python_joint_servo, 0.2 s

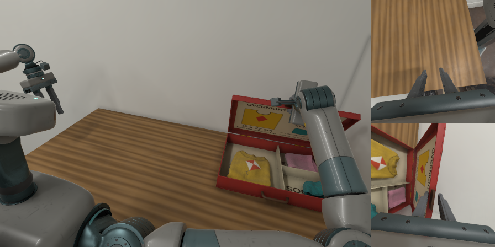R joints 140 81 -102 99 -97 63 -71, 639 -590 333, 91 0 -41, 41 0 91, 32. L joints 129 63 -105 100 127 -94 -48, 520 343 171, 0 -34 -94, -100 -1 1, 42. Torso joints 456. Base. Camera -206 -416 651, 85 21 -48, 27 -96 6
right.servo_j([2.446, 1.419, -1.788, 1.721, -1.691, 1.096, -1.235])
right.gripper.move(0.032)
left.servo_j([2.260, 1.095, -1.832, 1.752, 2.215, -1.639, -0.845])
left.gripper.move(0.042)
torso.move(0.456)
base.move(0.000, 0.000, 0.000)

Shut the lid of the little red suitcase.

right.servo_j([2.454, 1.486, -1.771, 1.797, -1.670, 1.187, -1.247])
right.gripper.move(0.031)
